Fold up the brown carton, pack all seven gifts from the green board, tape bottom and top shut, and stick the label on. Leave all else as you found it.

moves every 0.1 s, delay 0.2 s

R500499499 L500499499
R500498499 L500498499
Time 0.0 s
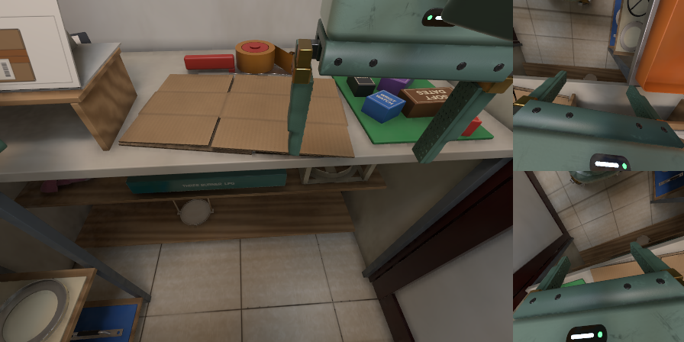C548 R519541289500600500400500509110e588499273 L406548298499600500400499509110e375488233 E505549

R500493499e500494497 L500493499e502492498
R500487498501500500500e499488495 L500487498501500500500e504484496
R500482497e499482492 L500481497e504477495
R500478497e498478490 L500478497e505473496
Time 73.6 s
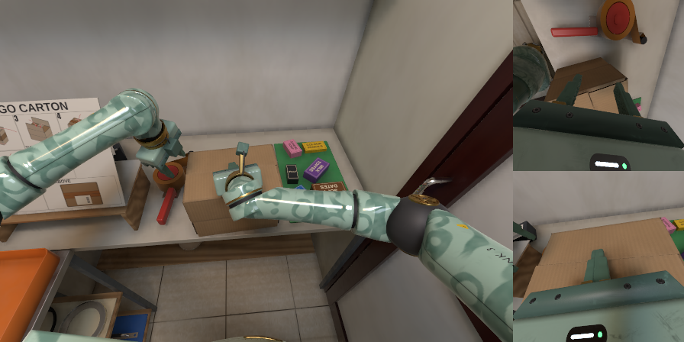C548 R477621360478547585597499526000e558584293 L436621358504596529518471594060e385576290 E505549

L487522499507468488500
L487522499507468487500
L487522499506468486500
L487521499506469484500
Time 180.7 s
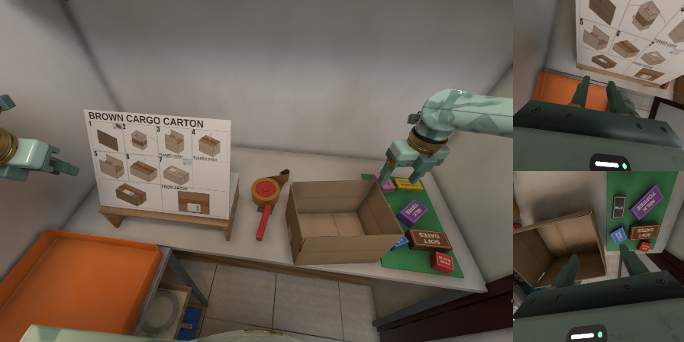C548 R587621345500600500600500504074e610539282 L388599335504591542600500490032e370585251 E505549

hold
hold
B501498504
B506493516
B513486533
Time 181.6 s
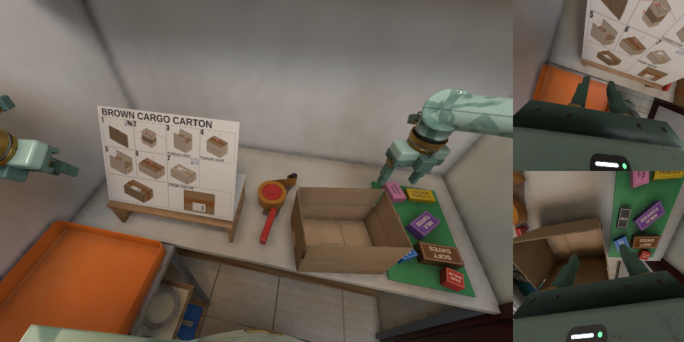C548 R587621345500600500600500504074e611539286 L388599334504591542600500490032e371586249 E505549

B521477555
B515483540
B508490523
hold
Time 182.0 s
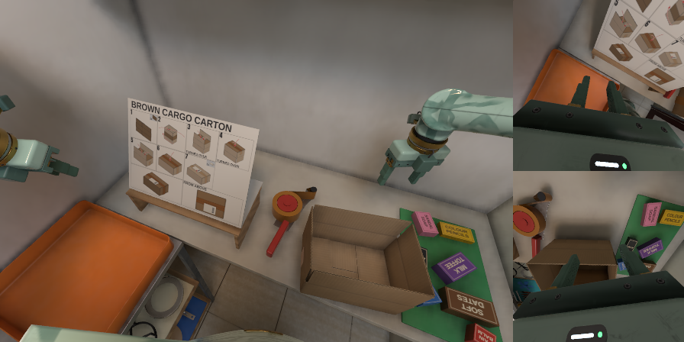C548 R587621345500600500600500504074e610539283 L388599334504591542600500490032e370586249 E505549

hold
hold
hold
hold
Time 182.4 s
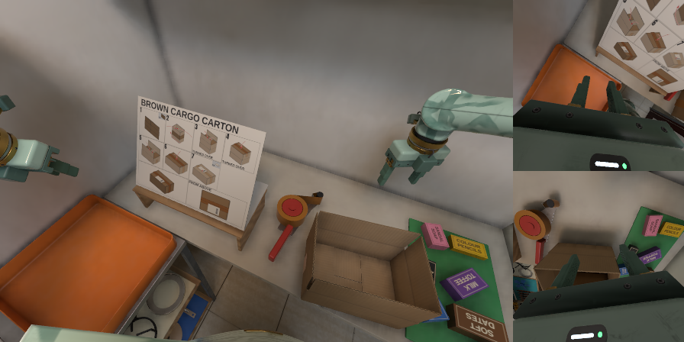C548 R587621345500600500600500504074e610539282 L388599334504591542600500490032e370586251 E505549

hold
L500499499
hold
hold
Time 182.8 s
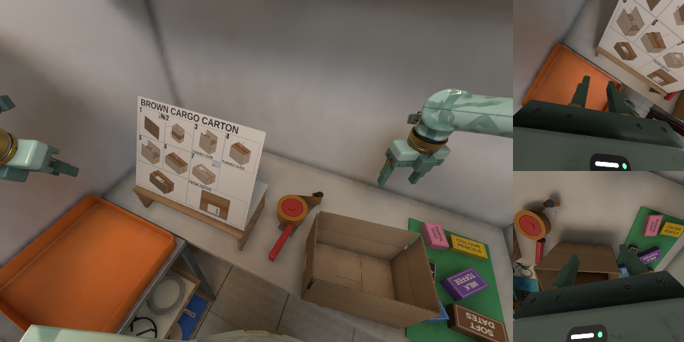C548 R587621345500600500600500504074e610539282 L388599334504591542600500490032e370585250 E505549

hold
R500502500e501505499 L500501500e497497498
R500506499e503516498 L500506499e490492495
R500512499e505527496 L500512499e486491493
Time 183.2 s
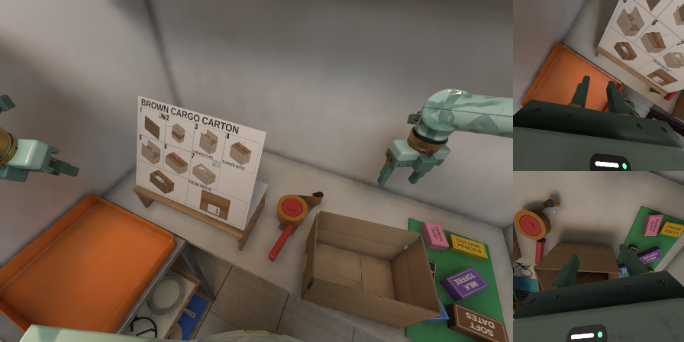C548 R587621345500600500600500504074e610540282 L388599334504591542600500490032e369585250 E505549

R500518499e505534497 L500518500e486496494
R500523500e505537497 L500522501e489502495
R500528500e503539499 L500527500e492508495
R500527500e503536499 L500526500e494511496
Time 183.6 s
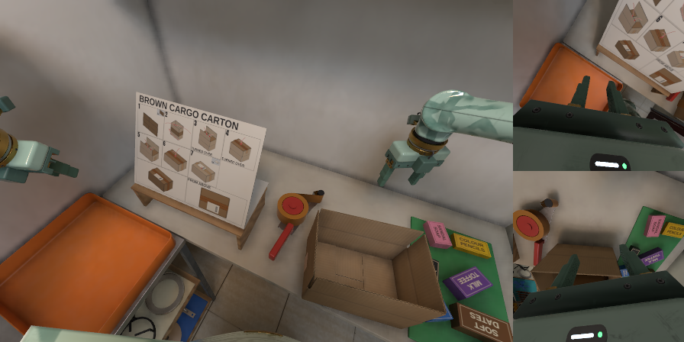C548 R587621344500600500600500504074e612544280 L388599334504591542600500490032e365578248 E505548

R500526500e503533499 L500525500500500500500e496514498
R500523500e503530500 L500522500e497515499
R500522500e503529500 L500522499e497516499
R500522499e503529500 L500521499e498517499
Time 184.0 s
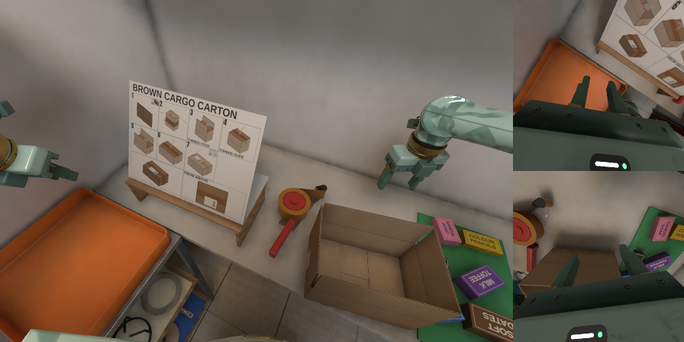C548 R587623342500600500600500504074e613551277 L388601332504591542600500490032e362574244 E505549

R500522499e503528500 L500522499e498517500
R500521500e503528500 L500521500e498518500
R500522500e503529501 L500523500e499520500
R500523500e503530501 L500523500e500521500
